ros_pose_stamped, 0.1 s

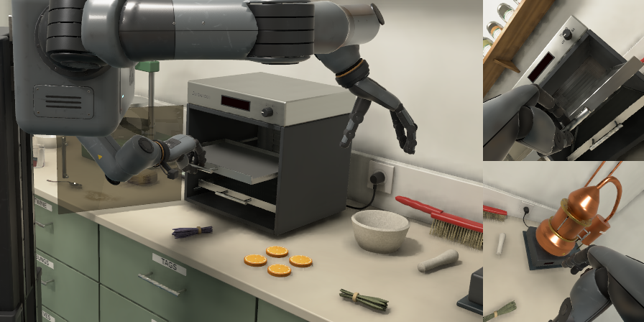R 603 52 370, 0 0 -100, 100 0 0, 96, tips 17 -13 122, 29 106 123, 6 107 125, -18 107 121. L 246 481 181, 34 59 -73, -51 -54 -67, 6, tips 17 -39 123, 25 -61 125, 6 -63 124, -14 -60 121. Camera 284 -1281 704, 4 96 -27, 100 -3 5
right_pose: {position: {x: 0.6031, y: 0.0522, z: 0.3701}, orientation: {x: -0.707, y: -0.708, z: 0.000, w: 0.000}}
right_gripper: {position: 0.0960}
right_thumb: {thumb_x: 0.0168, thumb_y: -0.0127, thumb_z: 0.1219}
right_index: {index_x: 0.0291, index_y: 0.1060, index_z: 0.1235}
right_middle: {middle_x: 0.0056, middle_y: 0.1070, middle_z: 0.1246}
right_ring: {ring_x: -0.0180, ring_y: 0.1068, ring_z: 0.1211}
left_pose: {position: {x: 0.2464, y: 0.4808, z: 0.1810}, orientation: {x: -0.874, y: 0.318, z: -0.061, w: 0.362}}
left_gripper: {position: 0.0061}
left_thumb: {thumb_x: 0.0168, thumb_y: -0.0394, thumb_z: 0.1232}
left_index: {index_x: 0.0248, index_y: -0.0613, index_z: 0.1251}
left_middle: {middle_x: 0.0056, middle_y: -0.0626, middle_z: 0.1243}
left_ring: {ring_x: -0.0137, ring_y: -0.0599, ring_z: 0.1206}

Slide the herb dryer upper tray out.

right_pose: {position: {x: 0.6027, y: 0.0519, z: 0.3704}, orientation: {x: -0.706, y: -0.708, z: 0.000, w: 0.000}}
left_pose: {position: {x: 0.2458, y: 0.4804, z: 0.1814}, orientation: {x: -0.874, y: 0.318, z: -0.061, w: 0.362}}
left_gripper: {position: 0.0000}
left_thumb: {thumb_x: 0.0169, thumb_y: -0.0406, thumb_z: 0.1226}
left_index: {index_x: 0.0248, index_y: -0.0608, index_z: 0.1248}
left_middle: {middle_x: 0.0056, middle_y: -0.0625, middle_z: 0.1242}
left_ring: {ring_x: -0.0138, ring_y: -0.0592, ring_z: 0.1205}
